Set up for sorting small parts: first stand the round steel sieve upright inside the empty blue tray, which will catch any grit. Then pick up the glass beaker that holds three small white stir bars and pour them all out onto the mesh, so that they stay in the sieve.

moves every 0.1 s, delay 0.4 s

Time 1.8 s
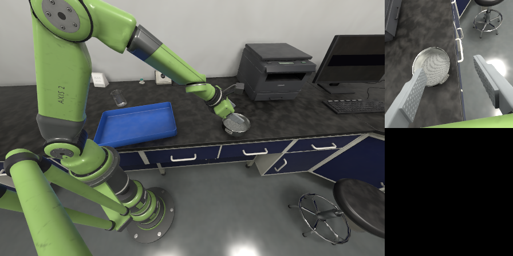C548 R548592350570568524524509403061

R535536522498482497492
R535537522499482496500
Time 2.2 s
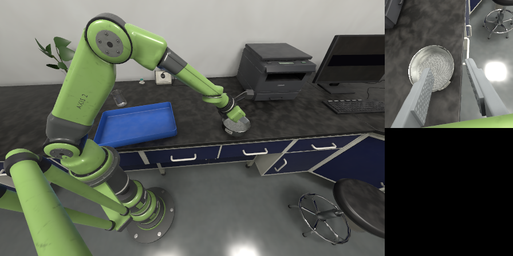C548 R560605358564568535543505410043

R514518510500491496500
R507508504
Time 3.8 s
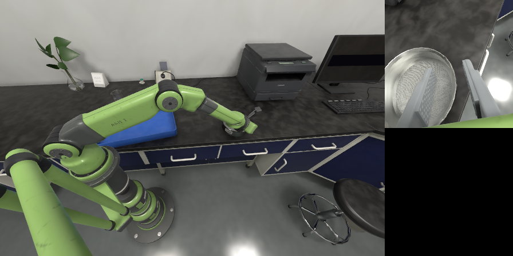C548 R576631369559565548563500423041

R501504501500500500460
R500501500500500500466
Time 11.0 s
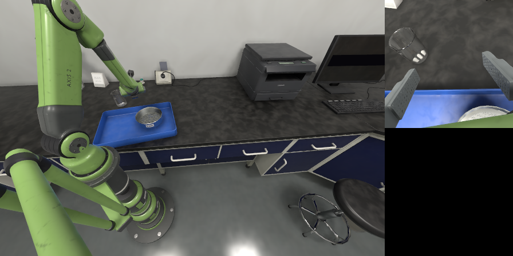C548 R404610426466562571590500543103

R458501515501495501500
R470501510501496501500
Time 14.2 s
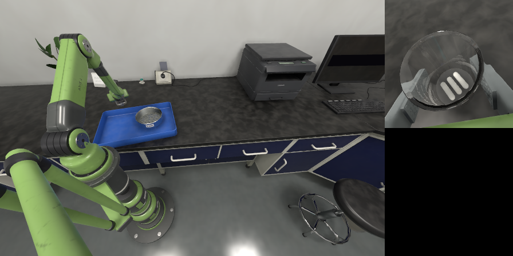C548 R368630445455560566582500557071

R533478463495501502500
R535486459491501503500
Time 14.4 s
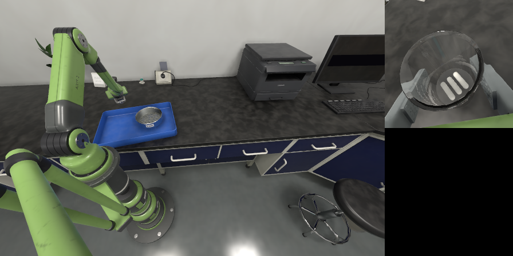C548 R371623442455560566583500556071

R535493456487502505500
R535497455486503506500
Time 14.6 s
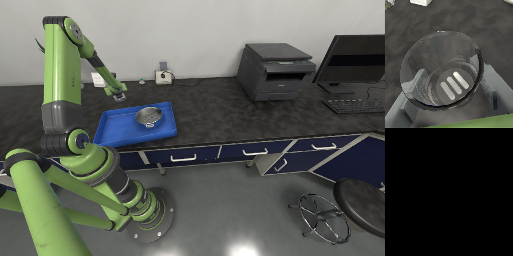C548 R378617435455560566583502556071

R535500453485503506500
R535502452485504506500
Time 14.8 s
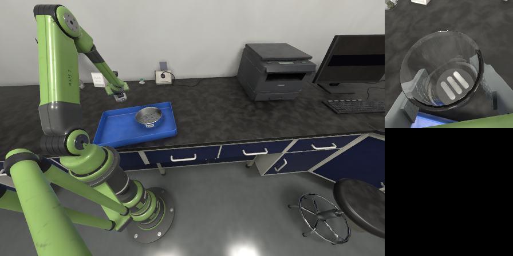C548 R385614426454564562583508555071

R534503452485505506500
R534503452486505506500
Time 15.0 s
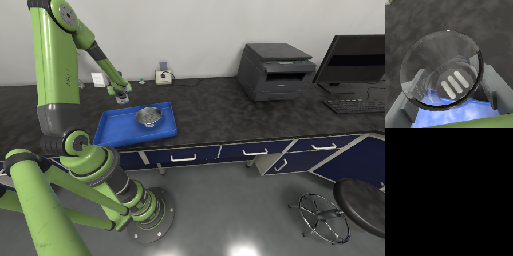C548 R392614416452568556584517551071

R533503453487506506500
R530503455489506505500
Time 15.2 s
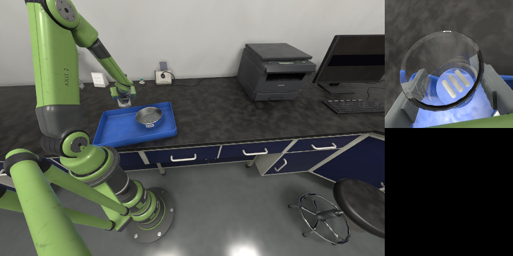C548 R400614406451571550585526547071

R524502464493506504500
R517501475496505502500
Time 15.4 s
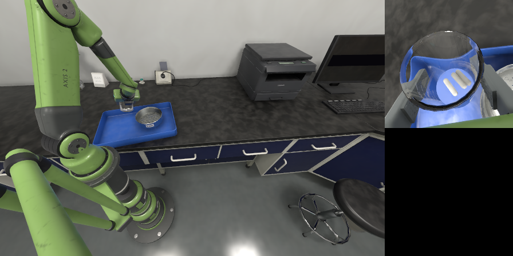C548 R407614396449573545585534540071

R508501487
R503501495
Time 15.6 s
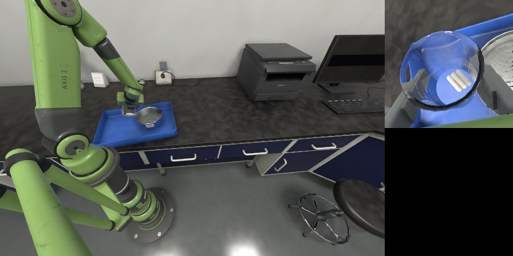C548 R411615389449574543585538535071

hold
hold
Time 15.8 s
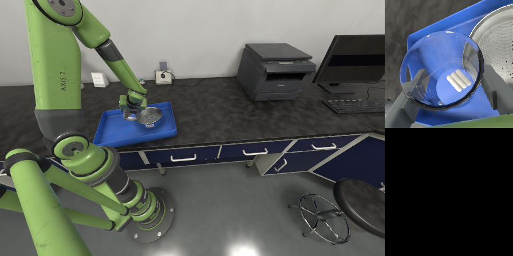C548 R416615383449575543586541530071

R499500500497501502500
R498501499493502504500
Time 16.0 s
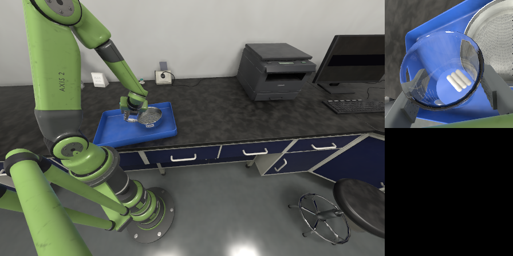C548 R416615382449575543586541530071

R497502498490504507500
R496503498487505509500
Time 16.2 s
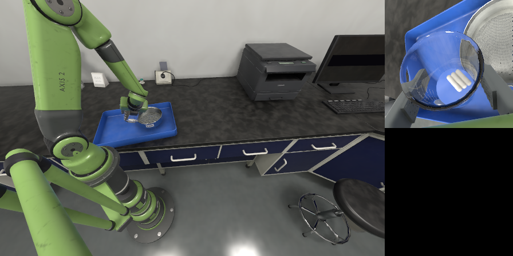C548 R416615382449575543586541530071

R495505498485505510500
R495506498485505510500
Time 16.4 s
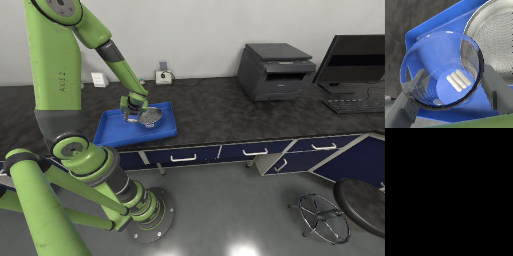C548 R415616382447576539585546526071

R496504499486506511500
R496502500486506511500
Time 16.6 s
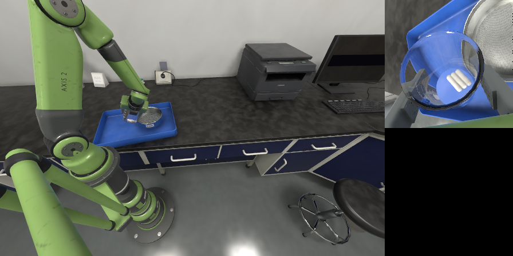C548 R414616382443575534582554517071

R497500500486506511500
R497499500486506511500
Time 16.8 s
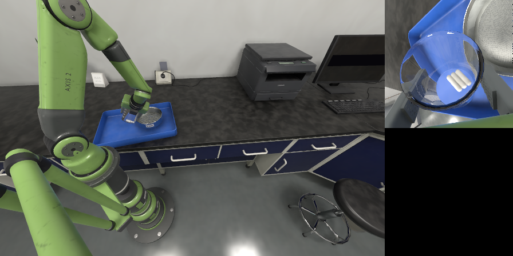C548 R413618381439574528578562508071

R497498501487506512500
R497497502487505513500
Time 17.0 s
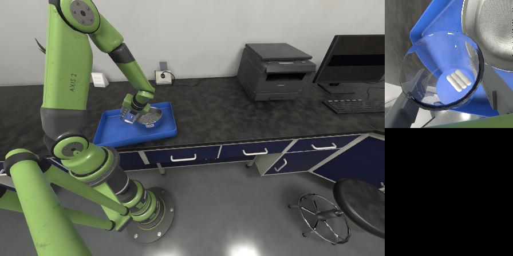C548 R412618381434571523573568498071

R498497503487505513500
R499497504487506513500
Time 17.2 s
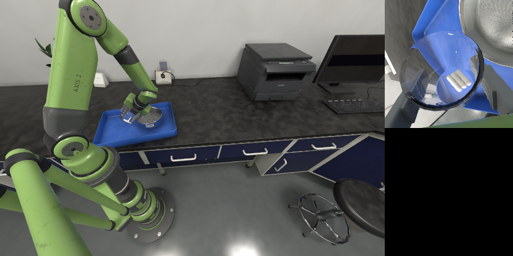C548 R412618381429568519567573488071

R500497504488506513500
R500497504488506513500
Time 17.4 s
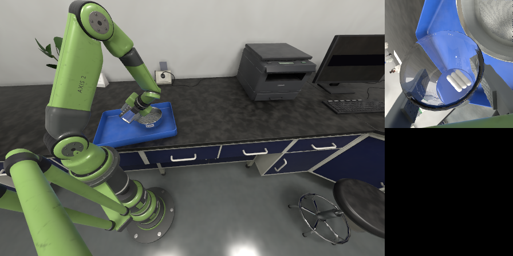C548 R411617382425564516561577481071

R500497504488506513500
R501497505488505514500
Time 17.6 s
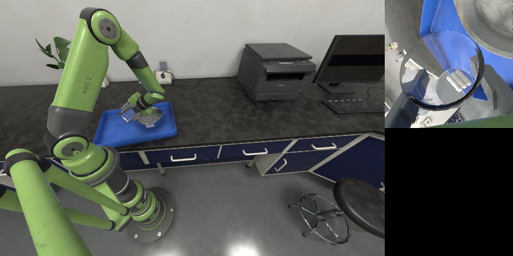C548 R411617382420558514553580471071

R502497505489505514500
R502497505490505513500
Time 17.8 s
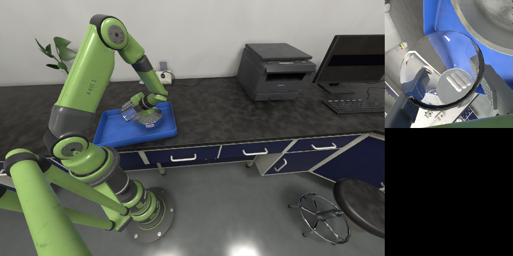C548 R411616383415551513543582462071

R502495505492505511500
R502493504492504511500
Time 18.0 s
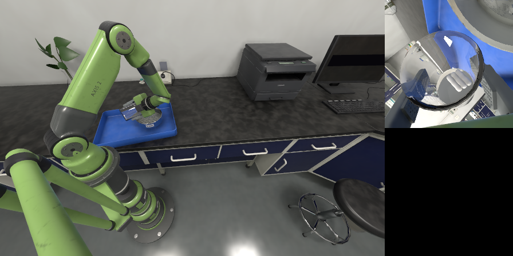C548 R411615384411543512534582453071

R503490504492504511500
R503488504493504511500
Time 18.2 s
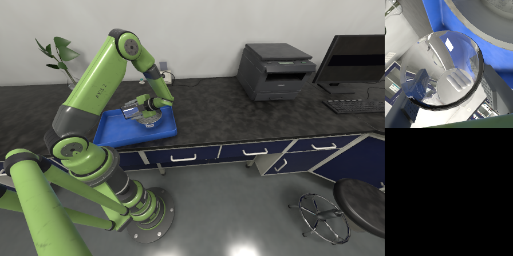C548 R412615385407534512522580445071

R503488505494504510500
R503487505493504511500
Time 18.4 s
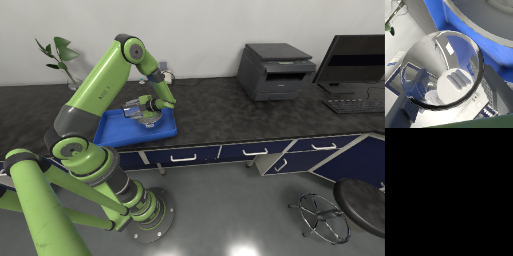C548 R412613386405529513516579441071

R504486504493504511500
R504486504494504511500
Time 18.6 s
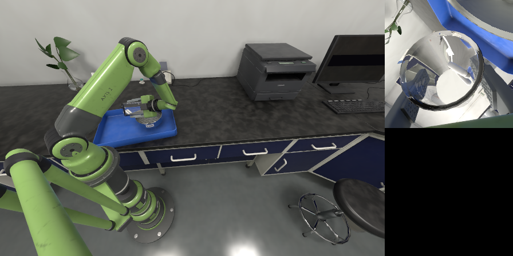C548 R413611387404522515508577436071

R504488504495504510500
R504490503496503508500
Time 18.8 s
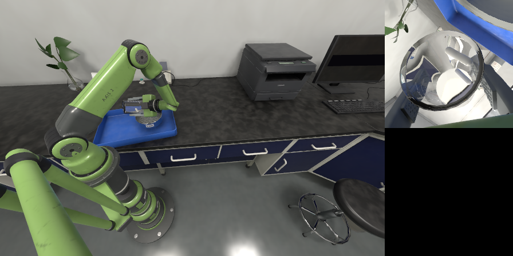C548 R414608388402513517498573431071

hold
R500498500499500502500
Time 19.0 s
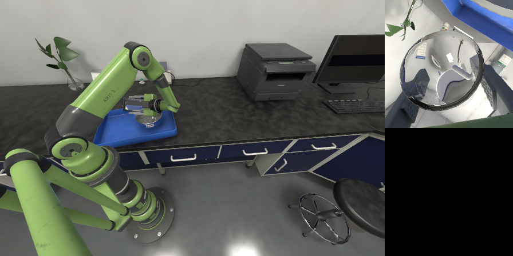C548 R414605389402508519492570429071

hold
hold
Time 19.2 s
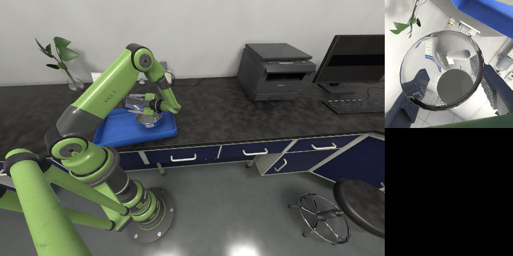C548 R415603390402503521486567427071

R497500503502499496500
R494501507504497492500
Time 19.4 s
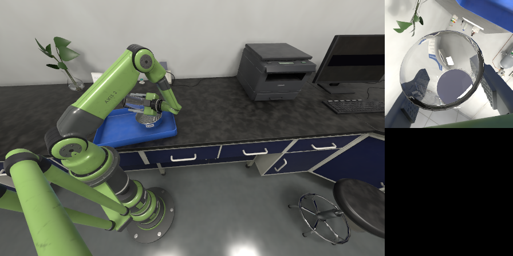C548 R415603390402502521485567427071

R490502511506494489500
R487503513509493486500
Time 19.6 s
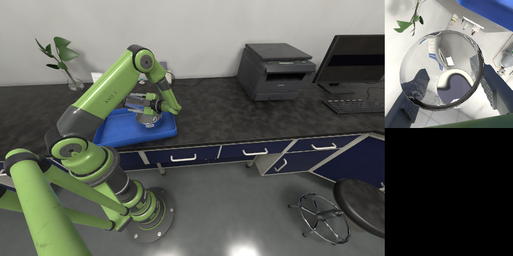C548 R415603390402502521486567427071

R485504514510493485500
R486504514511493485500
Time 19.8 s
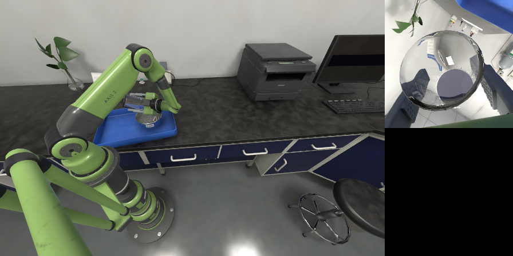C548 R414603391402508518492570429071

R487504515511493485500
R487503515512493485500
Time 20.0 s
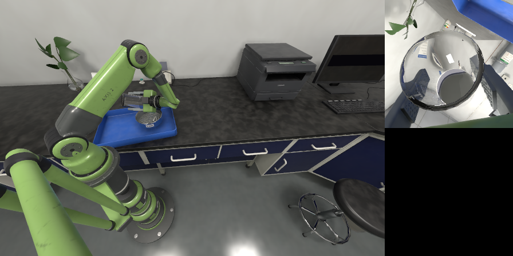C548 R411604394402517514504575434071

R487503515512493486500
R487503516512494486500
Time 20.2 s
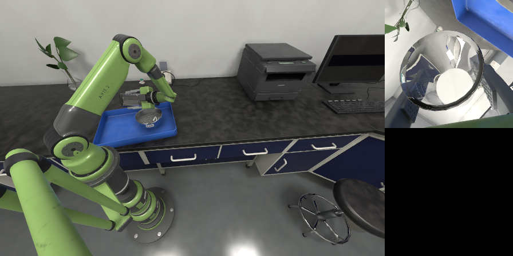C548 R408605397404527510516579441071

R486503517513494486500
R486503516513494487500
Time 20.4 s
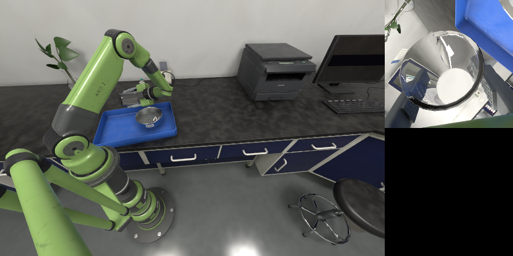C548 R405605401407537508528581449071

R487503516513493487500
R487503517513494487500
